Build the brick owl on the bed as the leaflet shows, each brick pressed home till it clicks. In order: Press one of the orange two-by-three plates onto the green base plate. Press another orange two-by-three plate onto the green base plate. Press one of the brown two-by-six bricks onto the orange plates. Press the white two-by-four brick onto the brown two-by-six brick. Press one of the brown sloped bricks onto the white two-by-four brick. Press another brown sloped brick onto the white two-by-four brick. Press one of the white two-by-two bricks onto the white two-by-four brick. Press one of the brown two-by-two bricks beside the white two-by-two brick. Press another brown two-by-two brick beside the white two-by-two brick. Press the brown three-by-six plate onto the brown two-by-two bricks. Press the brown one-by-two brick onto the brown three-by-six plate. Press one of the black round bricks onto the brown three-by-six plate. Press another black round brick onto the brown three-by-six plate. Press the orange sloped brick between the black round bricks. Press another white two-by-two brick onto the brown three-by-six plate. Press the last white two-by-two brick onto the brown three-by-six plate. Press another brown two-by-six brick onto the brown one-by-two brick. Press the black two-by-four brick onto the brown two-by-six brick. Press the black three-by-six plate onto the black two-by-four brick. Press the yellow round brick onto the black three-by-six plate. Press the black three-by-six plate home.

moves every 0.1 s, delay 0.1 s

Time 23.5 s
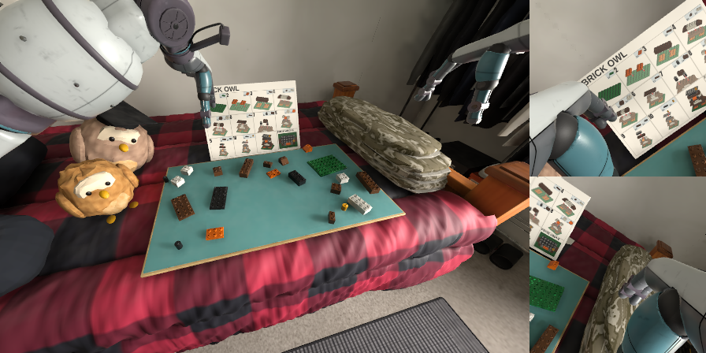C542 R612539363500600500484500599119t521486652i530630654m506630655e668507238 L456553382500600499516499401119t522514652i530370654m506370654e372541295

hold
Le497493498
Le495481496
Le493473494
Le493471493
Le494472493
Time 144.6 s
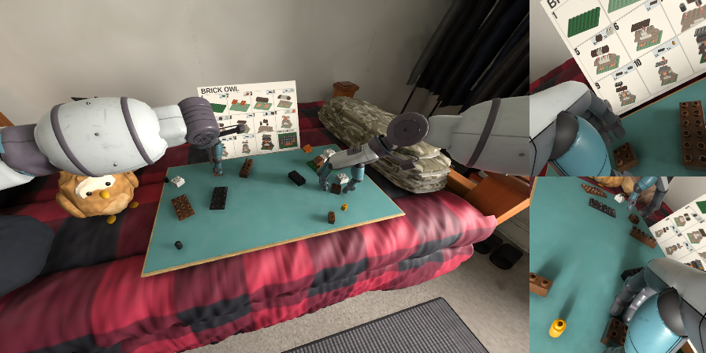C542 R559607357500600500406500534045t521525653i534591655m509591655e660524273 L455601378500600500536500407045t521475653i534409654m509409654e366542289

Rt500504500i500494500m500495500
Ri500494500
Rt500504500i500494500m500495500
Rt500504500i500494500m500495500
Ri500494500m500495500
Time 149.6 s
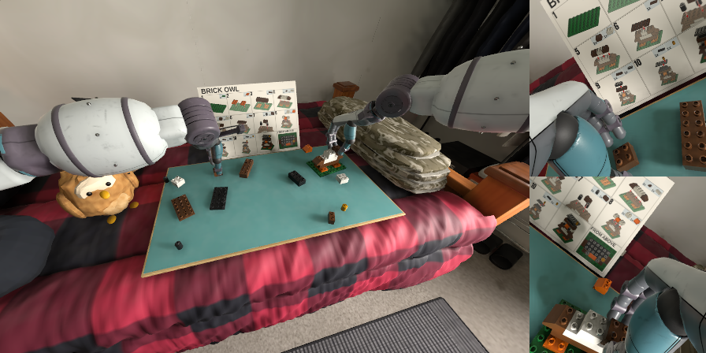C542 R567593396497600500462499592026t522532653i534578655m509579654e650511286 L455601378500600500536500407045t521475653i534409654m509409654e366542289

R500505500
hold
hold
hold
R500504500
R500506500
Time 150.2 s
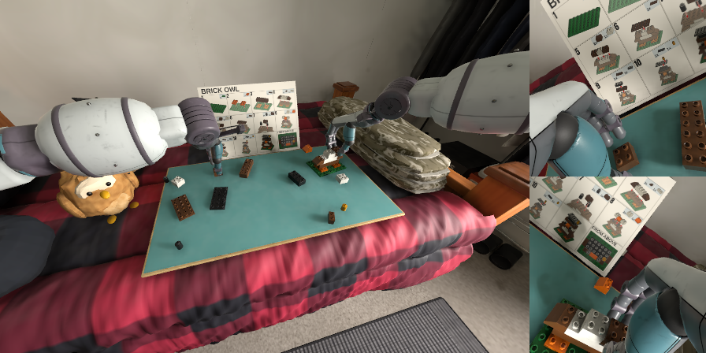C542 R567594396497600500462499592026t522532653i534578655m509579654e650511286 L455601378500600500536500407045t521475653i534409654m509409654e366542290

R500508500
R500510500499500500500
R500512500
R500511500
R501511500
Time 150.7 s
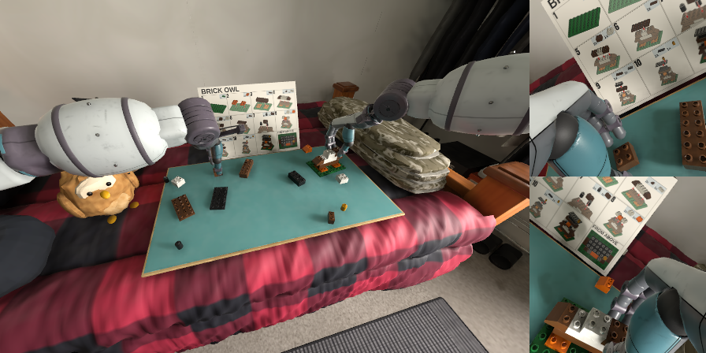C542 R567595397497600500462499592026t521532653i534578654m509579654e649512287 L455601378500600500536500407045t521475653i534409654m509409654e366542290

Rt502521495i498489497
hold
hold
R501505500 L499502504499501501500
R501501500t502516497i499492498m500494498 L497504507499502501500
R500501500t500505499i500497499m500498499 L497509508500502500500
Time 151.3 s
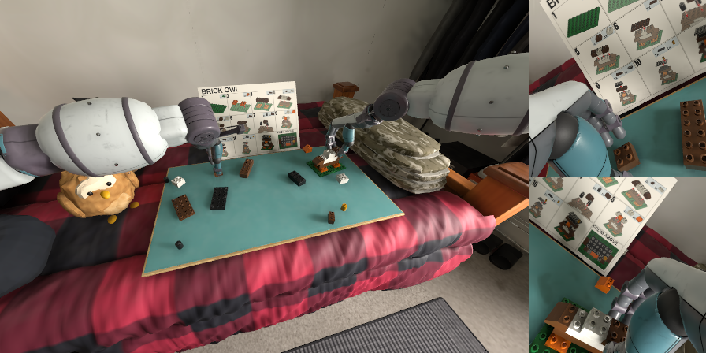C542 R567595397497600500462499592026t521532653i534578655m509579654e649512287 L454602379500600500535500406045t521475653i534409654m509409654e366542290

Rt500499500i500500499m500500499 L497513506
Ri500501500m500501500 L498514503500501500500
R500500500 L499513501
Rt500499500i500501500m500501500 L500509500
R501498500t500497500i500503500m500503500 L500506500t500499500i500501500m500502500
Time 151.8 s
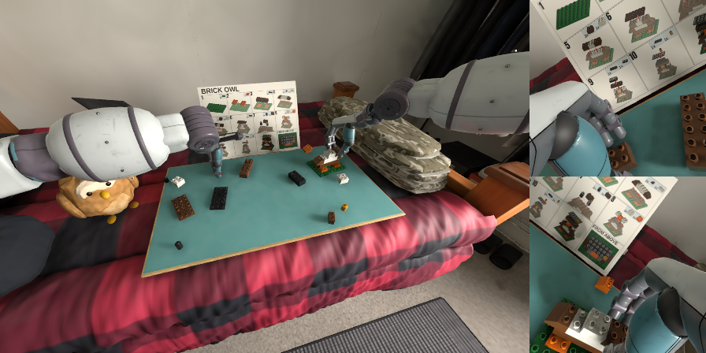C542 R567595396497600499462499592030t521530653i534580655m509581654e649511286 L453608381500600499533499406045t521475653i534409654m509409654e366545289

R501492500t500494500i499508500m500508500 Lt500495500i500504500m500505500
R500487500t500495500i499509500
R500484500t500498500i500506500 Li500504500m500505500
R500484500t500501500m500502501 Lt500496500i500504500m500505500
R499485497500499500500t501502500 Li500504500m500505500
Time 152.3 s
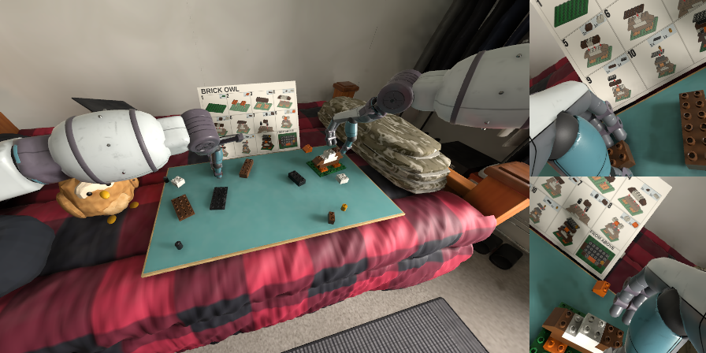C542 R567589396497600499462499592043t521525653i534589655m509588654e650510286 L453609381500600499533500406035t521470653i534414654m509415654e367546289

R498488492500497500500 Lt500496500i500504500m500505500
R495490481501492500500e510506487 Lt500496500i500504500m500505500
R492493469501487500500e515512481 Lt500501500i500504500m500499500
R490498459501484500500 Li500501500
R489502454501482501500 Lt501492498i499502499m500505498
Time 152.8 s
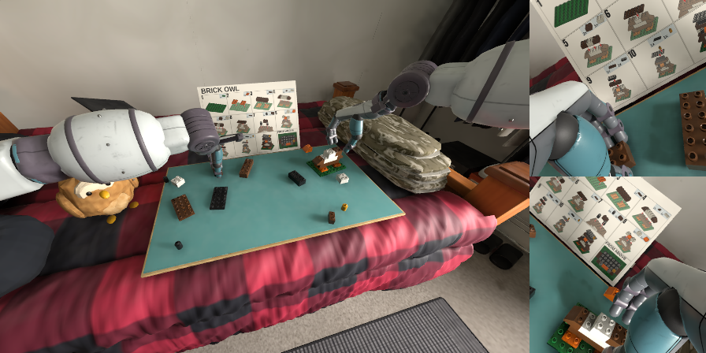C542 R565583386497600501449498586042t522527653i534589655m509589655e654511280 L453609381500600499533500406030t521469653i534419655m509418655e366546289

R488505452501482501500 Lt502482496i499505498m500509497
R488508451500481501500 Lt502477494i499509497m500512496
R488510451500481501500
R488511452500481502500
R488512452500481502500
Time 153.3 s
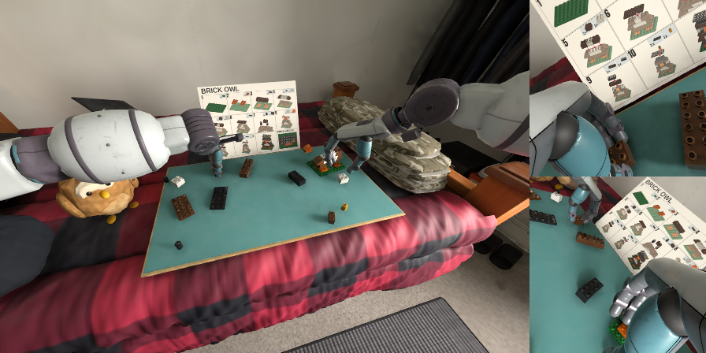C542 R558587360496600503423495564042t522527653i534589655m509589655e662520266 L453609381500600499533500406026t522466653i534419654m510420654e366546289

R488514451500481501500
R488515451500481501500
R488515453500482502500
R490514459500484502500
R492514467499486501500
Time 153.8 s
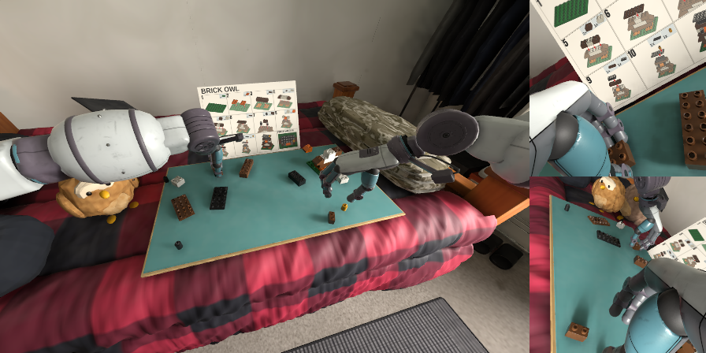C542 R552594335493600503406492534042t522527653i534589655m509589655e667529256 L453609381500600499533500406026t522466653i534419654m510420654e366546289

R495512477499491501500
R497509486499495501500
R498505494
R499502499499499500500
R500500500
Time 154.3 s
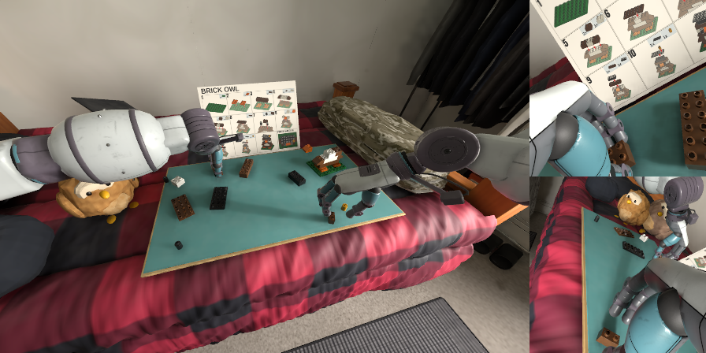C542 R550599326491600502403491523042t522527653i534589655m509589655e668533253 L453609381500600499533500406026t522466653i534419654m510420654e366546289

hold
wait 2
Rt500499501i500502501m500499499
Rt500491502i498512502m499489493
Rt500477502i494526502m498470472
Rt500470500i493533499m499470454
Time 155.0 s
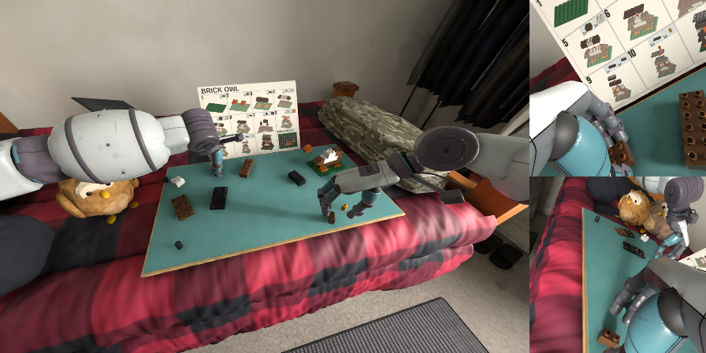C542 R550599326491600502403491523047t521522654i533596656m509582650e668532253 L453609381500600499533500406026t522466653i534419654m510420654e366546289

Rt500470497i491526496m500480454
Rt500480497i493515496m501493471
Rm501497488
Ri498505498m501499492
hold
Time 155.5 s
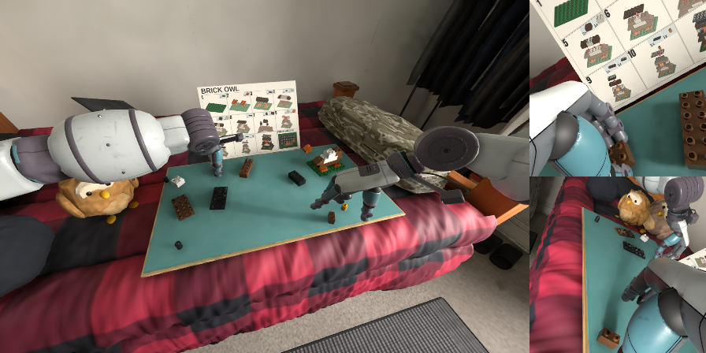C542 R550599326491600502403491523083t521487652i522627654m508554598e668532253 L453609381500600499533500406026t522466653i534419654m510420654e366546289

hold
Rt500507501i499498500 L503495500e503494503
Rt500510502i499495501 L507490501
Rt500512501i500493500 L518485502
Rt500511500i500494499 L529483502
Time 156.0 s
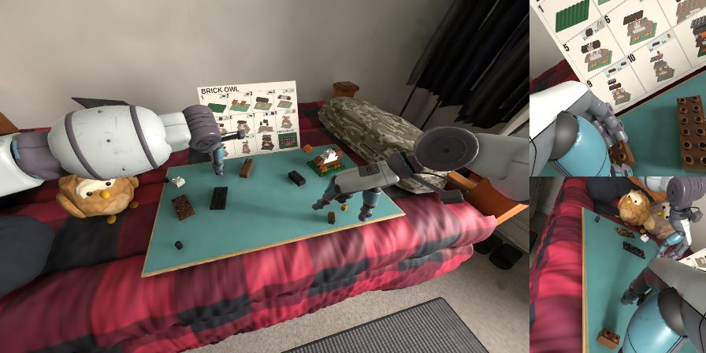C542 R550599326491600502403491523072t522494653i521619656m509554593e668532253 L455606381500600500533500406026t522466653i534419654m510420654e367544290

Rt500510500i500494499 L541482504500499501500e529491525
Rt500510499i500493499 L548483504e536490529
Rt500510500i500491500 L553485504500499501500e540492529
Rt500511500i500489500 L553487505e543493528
Rt500511500i500489500 L554488505500499500500e544493526
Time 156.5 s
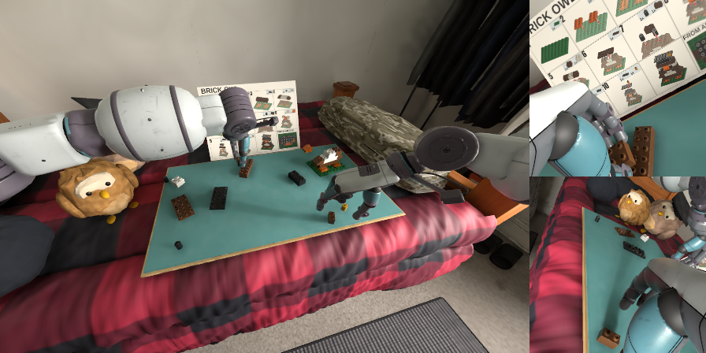C542 R550599326492600502403491523050t522510653i522608655m509554593e668532253 L479597383499600500534500406026t522466653i534419654m510420654e383540303

Rt500510500i500489500 L554490504e546495524
Rt500509500i500489500 L554490505e547495522
Rt500509500i501489500 L554490505500499500500e549495520
Rt500509500i501489500 L554491504e550496518
Rt500509500i501495500 L555492504501499500500e551495515
